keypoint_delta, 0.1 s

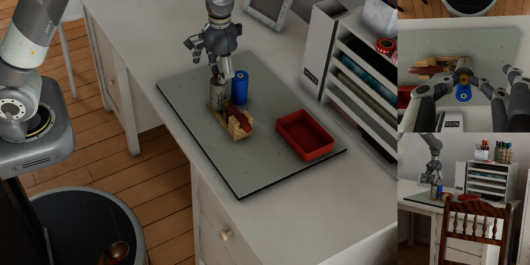R 40 901 1063, 0 100 0, -40 0 92, 19, tips 0 -22 174, 30 94 176, 0 20 177, -30 94 176. Base. Camera 1051, -1 73 68, 100 2 0

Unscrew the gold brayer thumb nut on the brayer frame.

R500499501503499517498500478t500529486i500500500m500457476r500500500
